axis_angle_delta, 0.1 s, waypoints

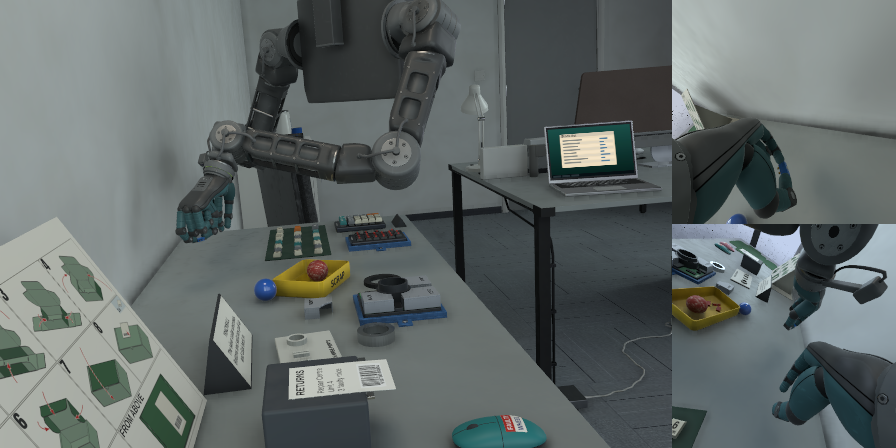R 384 -117 100, 0 0 -100, 88 47 0, 8, tips 15 31 125, 15 63 125, 7 44 74, -10 40 66. L 527 2 102, 0 0 -100, -98 -20 0, 8, tips 17 -30 107, 18 -61 108, 6 -45 65, -10 -42 58. Base. Camera 1215 1114 391, -68 -70 -21, -70 71 -8

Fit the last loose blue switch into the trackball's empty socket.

right position: 0.0 0.1 0.0; rotation: -0.13 0.31 -0.94 0.2; gripper: 0.7; thumb: 0.0 0.0 0.0; index: 0.0 0.0 0.0; middle: 0.0 -0.1 -0.2; ring: 0.0 0.0 0.0
left position: 0.0 0.0 0.0; rotation: -0.70 0.57 -0.43 0.4; gripper: 0.3; thumb: 0.0 -0.1 -0.1; index: 0.1 0.5 -0.3; middle: 0.0 0.0 0.0; ring: 0.0 0.2 0.1
base: 0.0 0.0 1.7
